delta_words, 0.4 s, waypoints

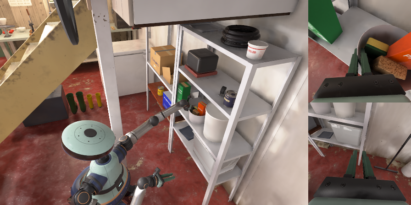R 127 1111 716, 79 40 46, 51 -1 -86, 15. L 352 1081 1394, 44 69 57, 85 -12 -52, 6. Camera 1938, 1 59 81, 100 -1 0

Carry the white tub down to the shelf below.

R left 8 up 2 near 6 tipnear 1 tipleft 1 L right 12 down 2 away 16 tipaway 3 ccw 3 tipright 1 close 6
